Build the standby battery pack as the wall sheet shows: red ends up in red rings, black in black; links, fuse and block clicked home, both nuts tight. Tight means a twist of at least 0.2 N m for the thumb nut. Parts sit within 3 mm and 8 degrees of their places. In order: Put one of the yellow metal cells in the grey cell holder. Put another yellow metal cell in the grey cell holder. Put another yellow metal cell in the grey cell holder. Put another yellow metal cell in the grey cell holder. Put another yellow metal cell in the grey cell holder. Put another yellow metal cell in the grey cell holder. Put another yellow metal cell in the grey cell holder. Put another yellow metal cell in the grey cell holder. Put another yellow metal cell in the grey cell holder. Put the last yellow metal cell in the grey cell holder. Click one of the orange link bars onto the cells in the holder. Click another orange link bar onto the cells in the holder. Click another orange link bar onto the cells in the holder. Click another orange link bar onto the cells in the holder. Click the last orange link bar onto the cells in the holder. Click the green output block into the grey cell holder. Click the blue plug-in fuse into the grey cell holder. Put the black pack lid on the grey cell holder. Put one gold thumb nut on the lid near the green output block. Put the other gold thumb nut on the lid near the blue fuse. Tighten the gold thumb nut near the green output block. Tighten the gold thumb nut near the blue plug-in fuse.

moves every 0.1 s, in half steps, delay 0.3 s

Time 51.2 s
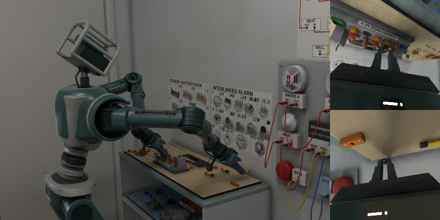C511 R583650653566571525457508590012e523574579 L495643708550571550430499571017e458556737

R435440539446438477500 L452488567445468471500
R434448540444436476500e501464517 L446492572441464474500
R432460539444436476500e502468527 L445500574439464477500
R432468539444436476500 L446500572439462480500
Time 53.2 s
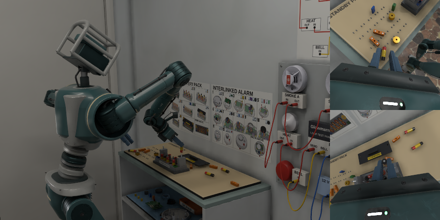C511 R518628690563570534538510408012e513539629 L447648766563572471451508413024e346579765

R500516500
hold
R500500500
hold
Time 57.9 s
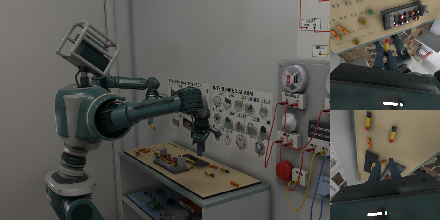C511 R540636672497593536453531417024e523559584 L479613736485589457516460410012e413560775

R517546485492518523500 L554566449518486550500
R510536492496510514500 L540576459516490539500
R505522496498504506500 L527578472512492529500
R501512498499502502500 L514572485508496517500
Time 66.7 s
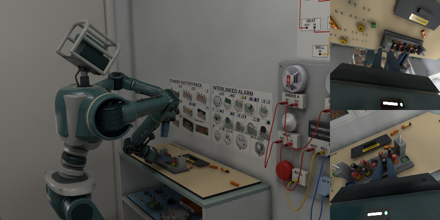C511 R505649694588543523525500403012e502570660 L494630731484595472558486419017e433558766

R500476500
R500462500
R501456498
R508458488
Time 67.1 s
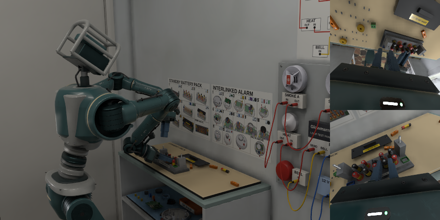C511 R505647694588543523525499403017e502569660 L494630731484595472558486419017e433558766

R518466476500500500540
R545476467499498502540
R573484464498498503540
R602494463495496511534
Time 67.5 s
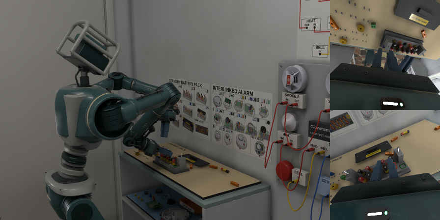C511 R506640693587543523525500403017e504563657 L494630731484595472558486419017e433558766

R616502463490490520500
R622510466488486526500e562476352
R621518471489486528500e566520331
R621526475489484528500e553552337 L500500500
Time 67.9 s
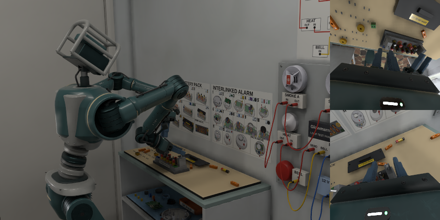C511 R523636685584548524528499404049e512554645 L494630731484595472558486419017e433558766

R617530480489484528500e532558366
R604534486491484525500e517560404
R591534492491486521500e510560437
R573532497495490516500e506554468
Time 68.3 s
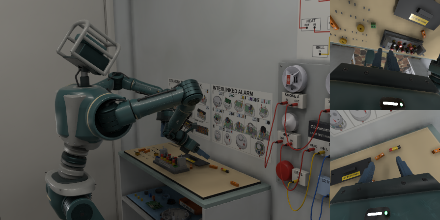C511 R548641679570566527538497408060e524555613 L494630731484595472558486419017e433558766

R554530501497494512500e504540491
R533524504498496506500e502524504
R518516505498498503500e501514506
R508508503e501508503
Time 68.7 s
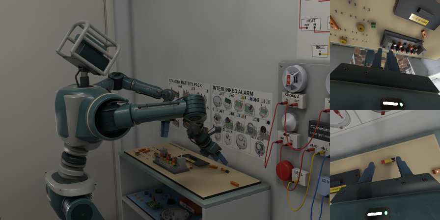C511 R565648678557577528546498411060e526566598 L494630731484595472558486419017e432558766

Re501504503
hold
hold
hold
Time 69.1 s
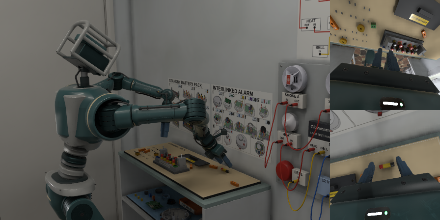C511 R569651678554579528547499412060e527570599 L494630731484595472558486419017e432559766

R500510500
R500518500500498500500
R498524499
R498526499
R500522500502500501500
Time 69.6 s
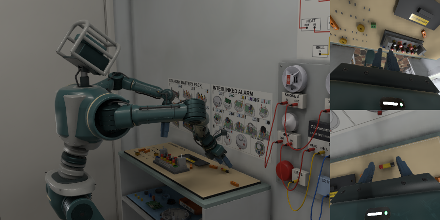C511 R569652678555579528547498412060e527571599 L494630731484595472558486419017e433558766

R500516500
R501508498
R500504500500500500460
R500502500500500500460
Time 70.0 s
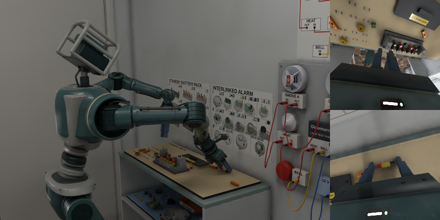C511 R569657678554579529548499412060e527574600 L494630731484595472558486419017e433558766

R500502500500500500460
R500500500500500500460
R500498500500500500490
R500492500500500500490
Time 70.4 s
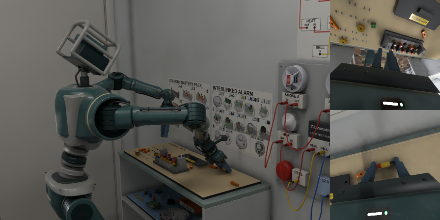C511 R569657678554579529548499412049e527574600 L494630731484595472558486419017e433558766

R497482501500498500490
R486472500500490500500
R470468502499482502500
R446474503499468502500
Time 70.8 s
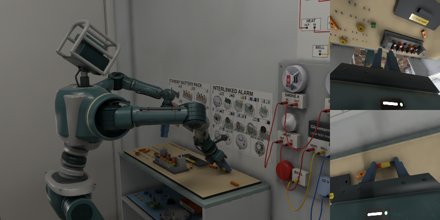C511 R569657678554579529548499412049e527574600 L494630731484595472558486419017e433558766

R428482504499458502500
R424494503499454502500e494500461
R428504504500458500500
R441512503501464498500
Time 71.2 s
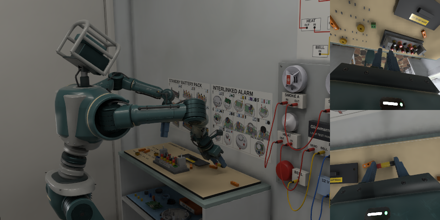C511 R563651679549580535559499419049e527570595 L494630731484595472558486419017e433558766

R453516503501472498500
R470516502502482501500
R484514502502490501500e499516494
Re499516494
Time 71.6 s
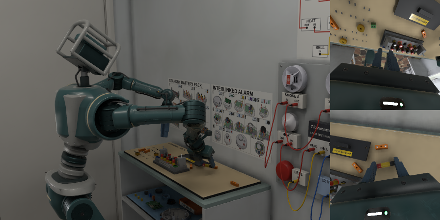C511 R547652679536579549582499443049e526570588 L494630731484595472558486419017e433558766

R498502499
hold
hold
hold
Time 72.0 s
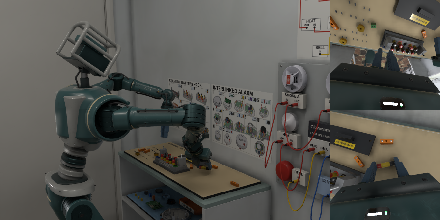C511 R544654680532579552585499448049e525573587 L494630731484595472558486419017e432559766

R500506500
R500510500
R502514501
R502512501
R499510502
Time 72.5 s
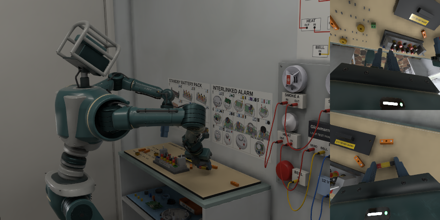C511 R544654679532579552585500448049e525573586 L494630731484595472558486419017e432559766

R499508502
R500506500
R500504500
hold
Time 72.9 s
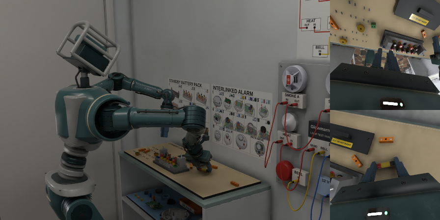C511 R544657679532579552585500448049e525575587 L494630731484595472558486419017e432559766

hold
R500504500500500500510
R500504500500500500508
hold
hold
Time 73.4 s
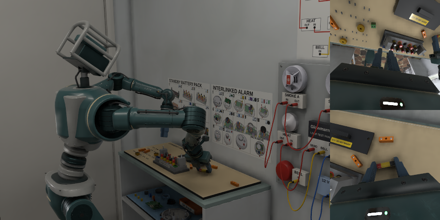C511 R544658680532579552585499448049e525576587 L494630731484595472558486419017e432559766

R500494500 L497500505
R500484500 L490502512
R500468500501502503500 L476504530503504499505
R500452500502504508500 L461506549506506502500
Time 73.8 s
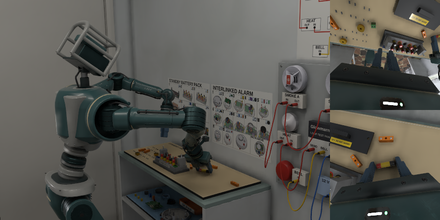C511 R544658680532579552585499448057e525576587 L494630731484595472558486419017e432559766

R499452497505512525500 L446512570508508503500
R501468498510524547500e497478486 L434518584509510504500e445494526
R506486499513534565468e496516481 L428526594511510505500
R506494499511540576500e497542482 L423534598512510503500
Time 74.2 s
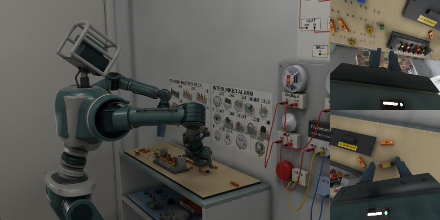C511 R544650679530580552584504446057e525572586 L488631738483595475555488418022e428559769

R502498497505544581500 L424544596511510505500
R499496497498544584500 L433550585509510504500
R499502497491544584500 L445558567507508504500
R501502498484544585500 L464554546506506502500
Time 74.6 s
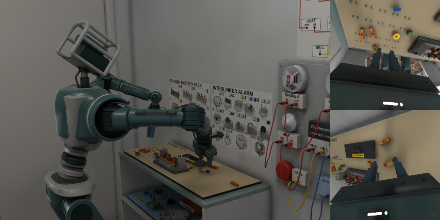C511 R545647679504584554557543429040e524573582 L472637757479596483549495413022e415559774

R502504497477542583500 L476548530505504503500e486534507
R500504496472540580500 L487534516
R500506496468536572500 L493522507
R500508496466530564500
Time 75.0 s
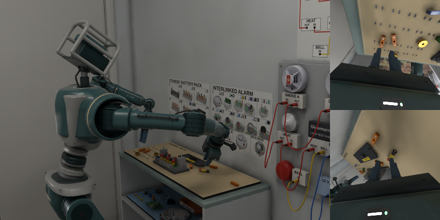C511 R545647678475582552508555417025e525579587 L463647769477596488545500411022e406564777

R503510495468524553500
R502512497473518542500
R500512496478512531500
R499510497485506519500
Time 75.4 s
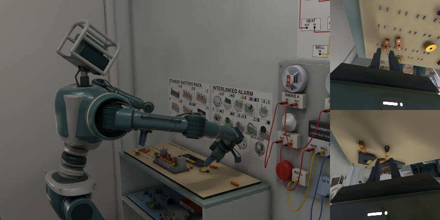C511 R545648677444570544459523412025e526585601 L461652771476596489544501410022e406568778

R501506498494504510500
R500504500497502505500
hold
hold
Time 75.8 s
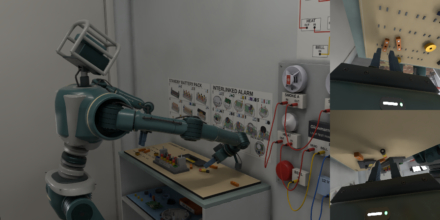C511 R545650677434564540449502414025e525590613 L461652771476596489544501410022e406568778

hold
hold
R500508500
R500518500
R498524499
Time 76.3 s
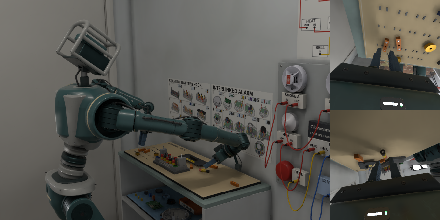C511 R545651677433563540449500414025e524591614 L461652771476596489544501410022e406568778

R500524500501500498500
R500522500
R500516500
R500508500
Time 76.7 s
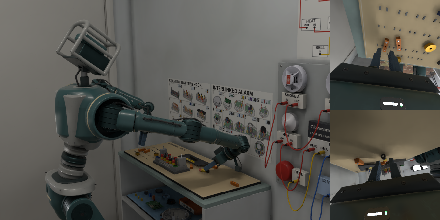C511 R545654677433563540449500414025e524593616 L461652771476596489544501410022e406568778

R500504500498500499475
hold
R500502500500500500500
hold
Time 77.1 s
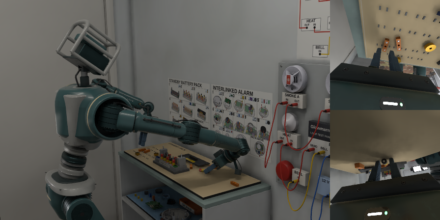C511 R545657677433563540449501414025e523595617 L461652771476596489544501410022e406568778

hold
R499494502501500498500
R498480503502500494500
R494458506506498487500
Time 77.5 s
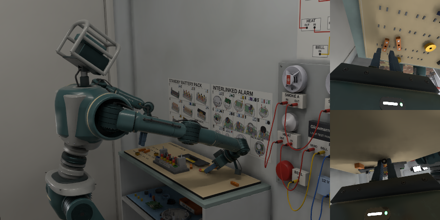C511 R545657677433563540449500414012e523595617 L461652771476596489544501410022e406568778

R486440510509496479500e521436435 L500500500
R476432518512492467500
R468432524514490459500
R460436529516486449500
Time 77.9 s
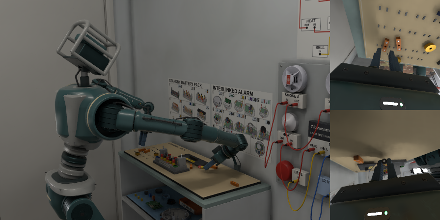C511 R544653677436565541449504414012e525591611 L461652771476596489544501410022e406568778

R452440533516482439500
R445448538514478430500
R442458541511476428500
R442468541505474429500
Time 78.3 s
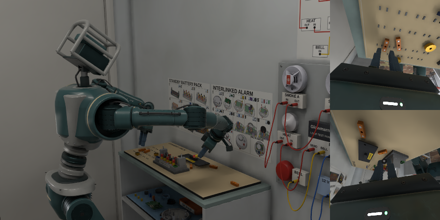C511 R537638683458579544463529412012e527576597 L461652771476596489544501410022e406568778

R441476540499472428500
R442484539492470428500e480406580
R443490537487472428500e472416603
R447500535483474430500e465438620
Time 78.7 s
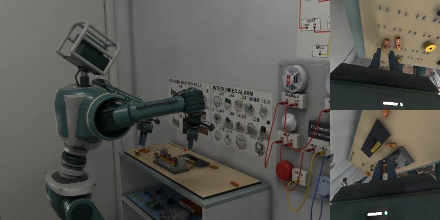C511 R526630691494589545498545411012e525560595 L461652771476596489544501410022e406568778

R449508534480476435500
R456516531477480443500
R464524527479484451500
R476534518484490466500
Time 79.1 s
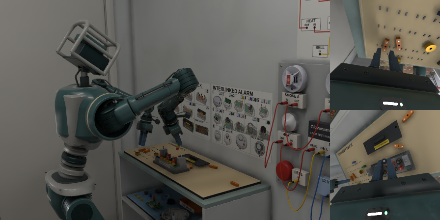C511 R514629699532587538536526410012e520544614 L461652771476596489544501410022e406568778

R487542509490494482500
R496538502495498492500
R500528500
R503514499
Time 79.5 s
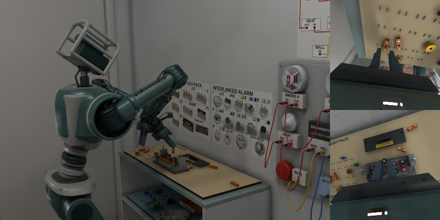C511 R508635703554578531549501413012e511542638 L461652771476596489544501410022e406568778

R500506500
hold
hold
hold
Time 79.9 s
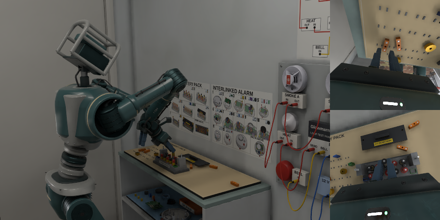C511 R508639703556577531550499413012e510546643 L461652771476596489544501410022e406568778

R498504499 L500508500
R497510501 L500518500501502498500
R497514501499500502500 L500526500
R497512501 L497526501
R498512499 L499524502
R498514499 L500518500
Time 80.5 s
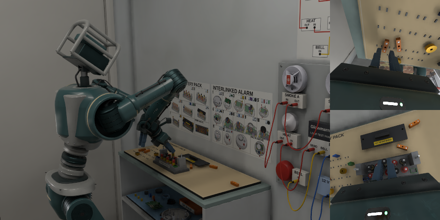C511 R508641703556577531550499413012e510547643 L461654771476597490544501410022e406568778

R500514500 L500510500
R500512500
R500508500
hold
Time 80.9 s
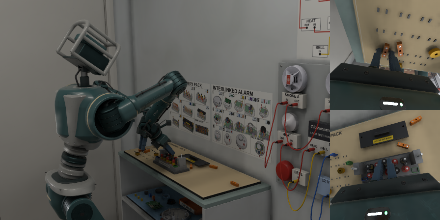C511 R507643704555578530549499413012e510549644 L461658771476597490543501410022e407571778

hold
hold
R500506500
R500514500
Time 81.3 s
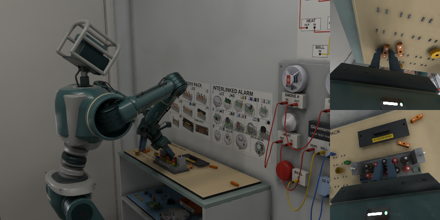C511 R507645704555578530550499413012e510551645 L461659771476597490543501410022e407571778

R500516500
R500510500
R500506500
R500504500500500500510 L500500500500500500477
R500502500500500500505
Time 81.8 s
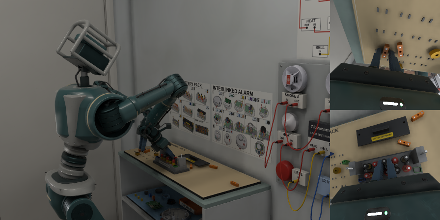C511 R507647704555578530549499413012e511552646 L461659771476597490543501410022e407571778

hold
hold
R500498500
R500490500
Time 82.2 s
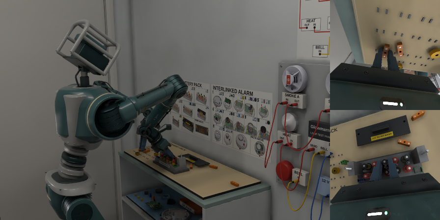C511 R507648704555578530549499413019e511553646 L461659771476597490543501410015e407571778

R500478500 L500498500
R500464500e495468490 L502490497
R503454499e495460482 L504476493
R514458497503508509500e506470468 L510456480
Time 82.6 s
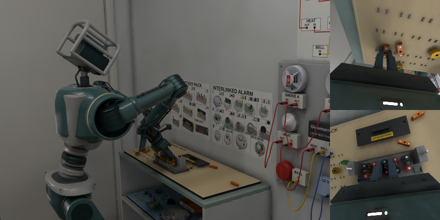C511 R507648704555578530549499413017e511553646 L461659771476597490543501410011e407571778

R529470492507518519505 L519440467
R553482489509532527500 L533426441498498499500
R567492484511542535500 L546424420
R580500483511552543500 L556432403499496502500e559464479
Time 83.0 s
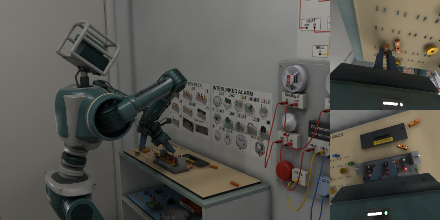C511 R508639703554579530548501412017e510546642 L462654769477597490543501410011e407569778

R590508479510558544500 L562446390e574464469
R592514479506562542500 L564460382500496500500
R591518477502564542500 L565472380
R588524478498564539500 L564486382498496499500
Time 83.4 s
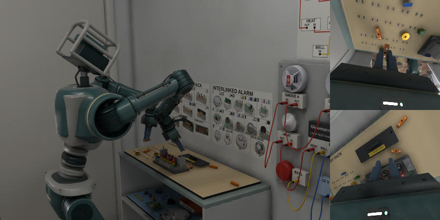C511 R521637700541588522519516403022e518548629 L470639755477597490545501411011e414562775

R583530478496560536500 L565500385
R574534481493554529500 L557512396498496499500
R562534485492546523500 L549522413
R545536489494536517500 L538528434
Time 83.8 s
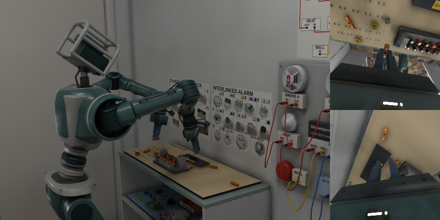C511 R540641696520597510469516406022e523557622 L484633731477597490547502412011e431558767

R534534491495528511500 L526532452500498500500e540516464
R520528494496518507500 L516528472e525510476
R511518498498510503500 L509520487
R504508500 L503510495
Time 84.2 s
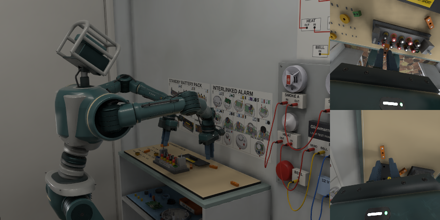C511 R552647692504600502440504420022e523568627 L494636713477597489548502413011e446561756

hold
R500500500
hold
hold
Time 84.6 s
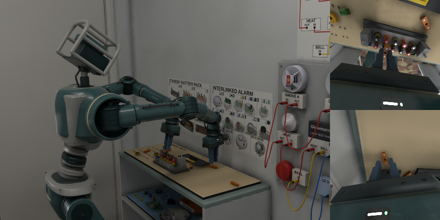C511 R555652691499600500431499428022e522573629 L497641708477597489549502413011e450563752

hold
R500508500 L501504503
R501518498500502500500 L500508504
R501526498 L500510504500498500500
R501526498 L499508502
